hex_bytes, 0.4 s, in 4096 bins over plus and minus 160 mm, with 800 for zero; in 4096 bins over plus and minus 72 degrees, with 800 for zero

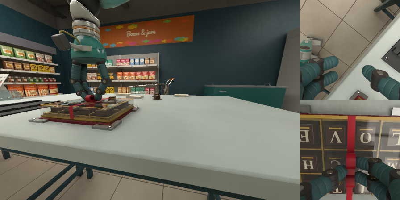R -162 36 286, -1 100 2, -99 -1 13, 7, tips 0 -12 145, 12 13 146, -12 12 147. L -399 -41 142, -1 100 0, -39 0 92, 32, tips 0 25 145, 12 -24 147, -12 -24 146. Base. Head -8 10. Camera 92, 0 17 98, 100 0 0

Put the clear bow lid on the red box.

8027FD824800800800E5F80076E82780087481B80087F81D800800800800800800BF4800800800800800800800800800800800800800800
